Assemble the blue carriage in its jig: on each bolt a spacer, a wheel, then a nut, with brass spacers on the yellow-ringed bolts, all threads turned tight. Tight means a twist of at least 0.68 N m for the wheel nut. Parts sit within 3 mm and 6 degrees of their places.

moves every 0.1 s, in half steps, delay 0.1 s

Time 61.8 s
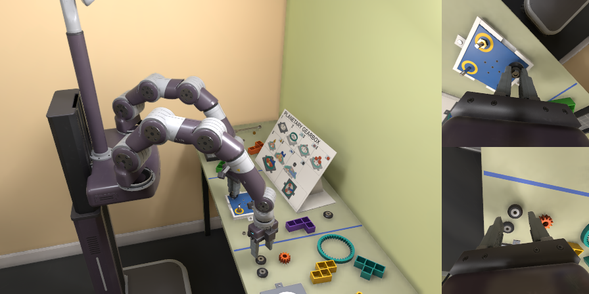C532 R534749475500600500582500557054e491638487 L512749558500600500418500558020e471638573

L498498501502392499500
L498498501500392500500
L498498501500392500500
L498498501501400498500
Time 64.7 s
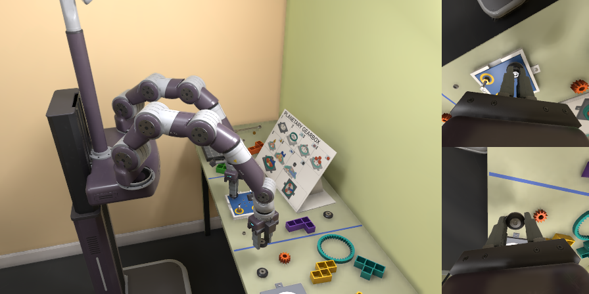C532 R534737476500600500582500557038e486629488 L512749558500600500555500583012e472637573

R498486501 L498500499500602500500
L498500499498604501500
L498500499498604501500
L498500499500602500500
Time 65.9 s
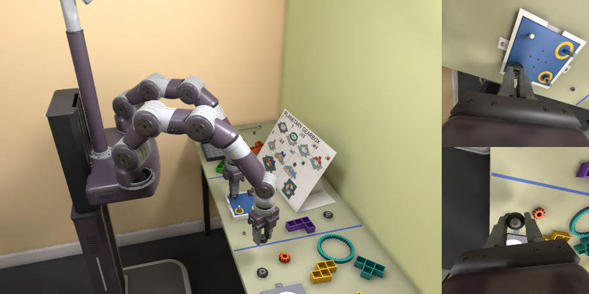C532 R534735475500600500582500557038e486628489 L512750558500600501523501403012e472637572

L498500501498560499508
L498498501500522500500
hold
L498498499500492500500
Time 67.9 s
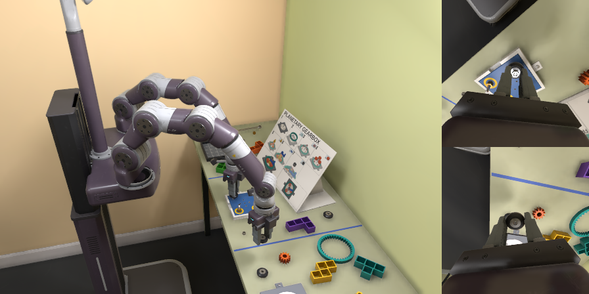C532 R534734475500600500582500557038e486628489 L512750558500600500535500594020e472638573

L498498501501390498500
L498496499500390500500
L499498502500390500500
L499498502501392498500
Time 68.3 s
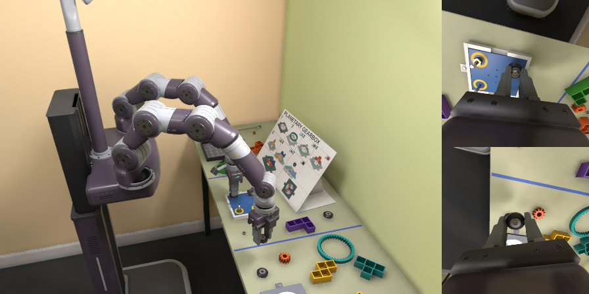C532 R534734475500600500582500557038e486628489 L512750558500600500454500589020e472638573

L498498501501392498500
L498498501501390498500
L498498501501390498500
L498498499500392500500
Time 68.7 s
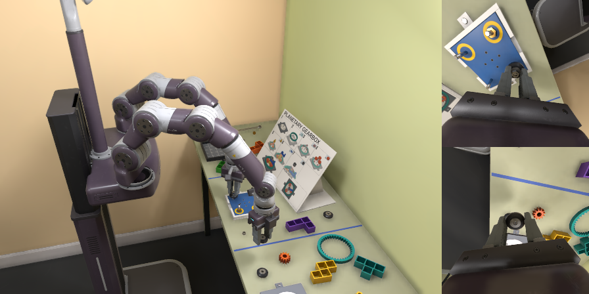C532 R534734475500600500582500557038e486628489 L512750558500600500403500526020e471638573

L498498501500392500500
L498498501501398498500
L498498501501436498500
L498498501500478500500
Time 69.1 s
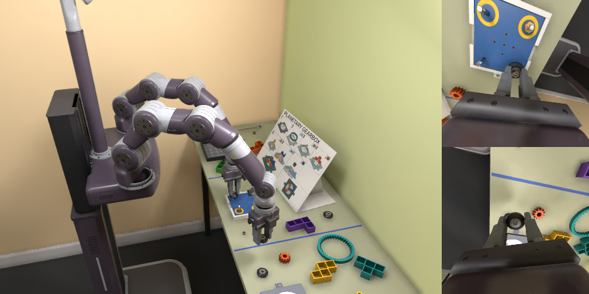C532 R534734475500600500582500557038e486628489 L512750558500600500412500453020e471638573

hold
L498498501500500500500
hold
hold
L498498501500500500480
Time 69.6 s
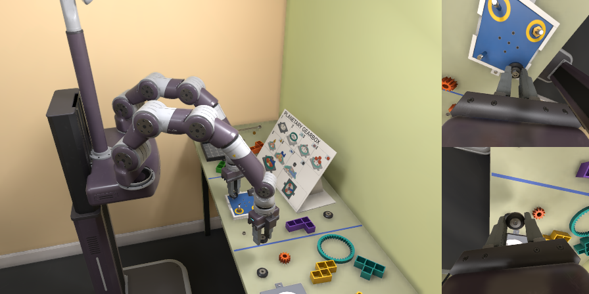C532 R534734475500600500582500557038e486628489 L512750558500600500414500449020e471638573

hold
hold
hold
L498500501500508500500
L498500501500546500500
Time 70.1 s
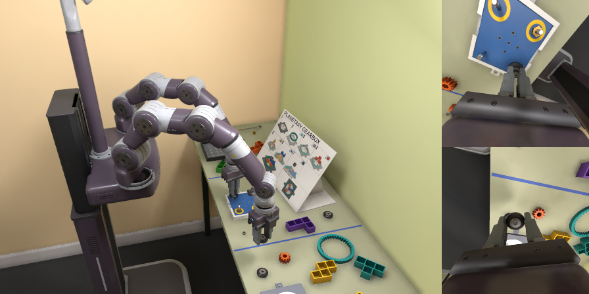C532 R534734475500600500582500557038e486628489 L512750558500600500414500449012e471638573

L498500501498588499500
L498500501498606499500
L498500501500608500500
L498500501499610502500
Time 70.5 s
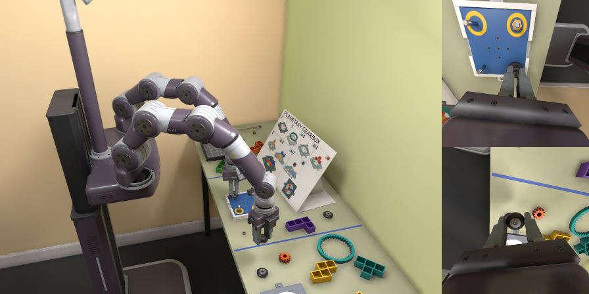C532 R534734475500600500582500557038e486628489 L512750558500600500401500511012e471638573

L498500501499610502500
L498500501499608502500
L498500501499608502500
L498500501499610502500
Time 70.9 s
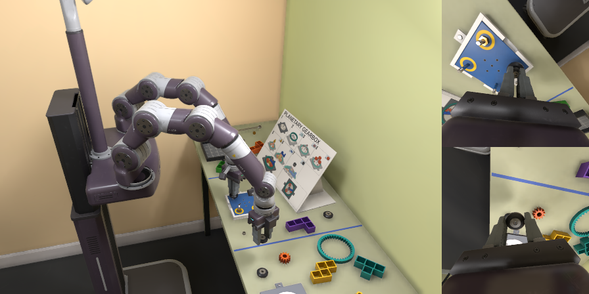C532 R534734476500600500582500557038e486628489 L512750558500600500441500581012e471638573

L498500501499610502500
L498500501499610502500
L498500501499610502500
L498500501499608502500
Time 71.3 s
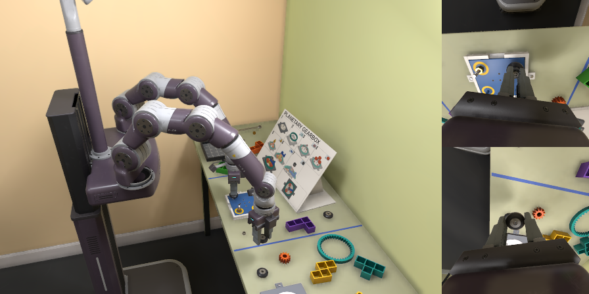C532 R534734476500600500582500557038e486628489 L512750558500600500520500598012e471638573

L498500501500608500500
L498500501498610499500
L498500501498610501500
L498500501499610502500
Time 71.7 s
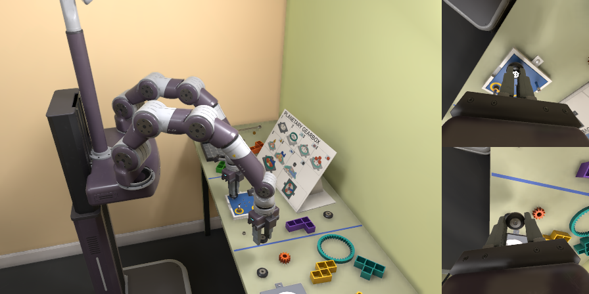C532 R534734475500600500582500557038e486628489 L512750558500600500586500552012e471638573

L498500499500610500500
L498500499500608500500
L498500501498608501500
L498500501498610501500
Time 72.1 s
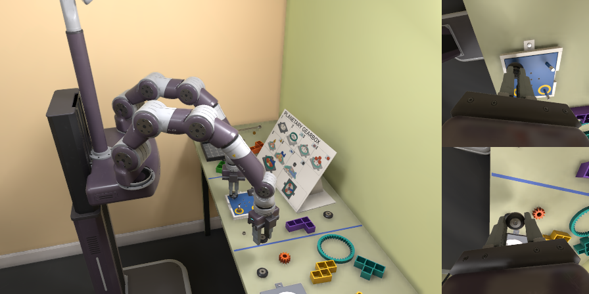C532 R534734476500600500582500557038e486628489 L512750558500600500596500472012e471638573

L498500501500610500500
L498500501500610500500
L498500501498610499500
L498500501498608499500
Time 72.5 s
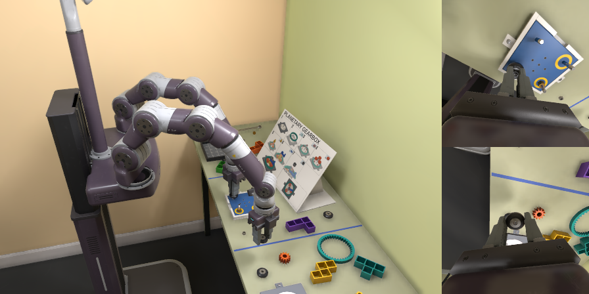C532 R534734475500600500582500557038e486628489 L512750558500600500544500410012e471638573

L498500501499602502510
L498500501499564502508
L498498499498522499500
hold
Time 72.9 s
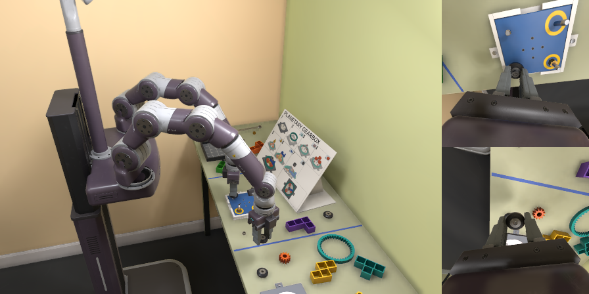C532 R534734475500600500582500557038e486628489 L512750558500600500486500401020e471638573

L498498501500492500500
L498498501500454500500
L499498502500412500500
L499498502501394498500
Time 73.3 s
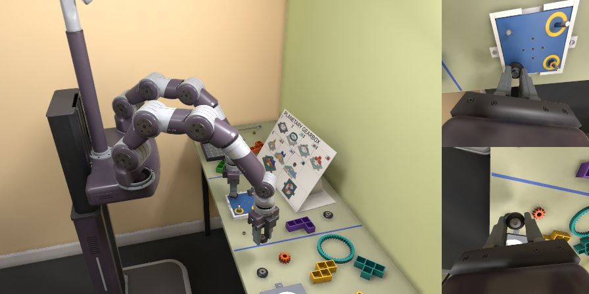C532 R534734475500600500582500557038e486628489 L512750558500600500510500400020e471638573

L498498501501390498500
L498498501500390500500
L498498501500390500500
L498498501502390501500
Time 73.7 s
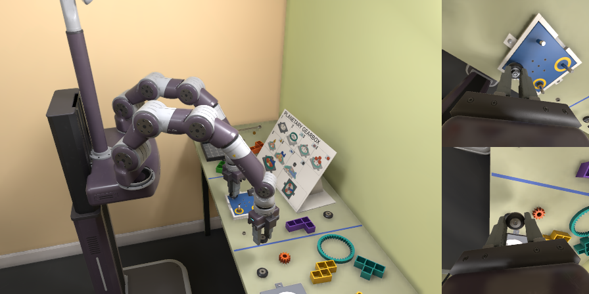C532 R534734475500600500582500557038e486628489 L512750558500600500580500440020e471638573

L498498501502392501500
L498500499501392498500
L498500501501390498500
L498498501500390500500
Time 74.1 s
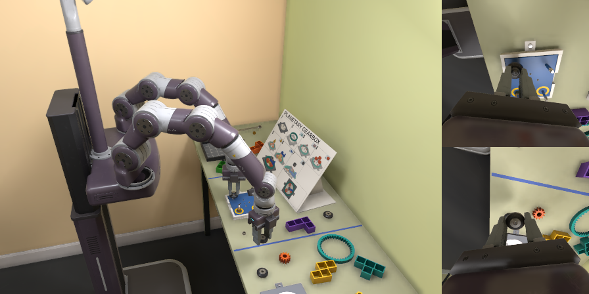C532 R534734475500600500582500557038e486628489 L512750558500600500598500518020e471638573

L498498501500390500500
L498498501500390500500
L498498501500390500500
L498498501501392498500
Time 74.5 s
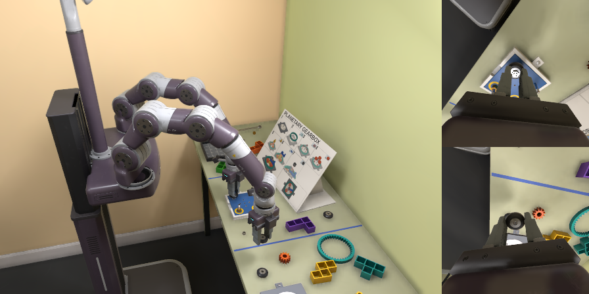C532 R534734475500600500582500557038e486628489 L512750558500600500553500585020e471638573

L498498501502392499500
L498498501500390500500
L498498501500390500500
L498498501500390500500
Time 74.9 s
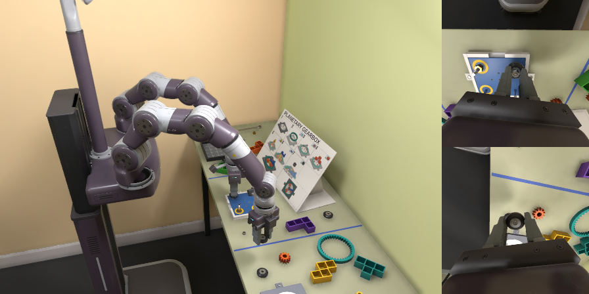C532 R534734475500600500582500557038e486628489 L512750558500600500473500596020e471638573

L498498501501390498500
L498498501501392498500
L498498499500392500500
L498498499500390500500
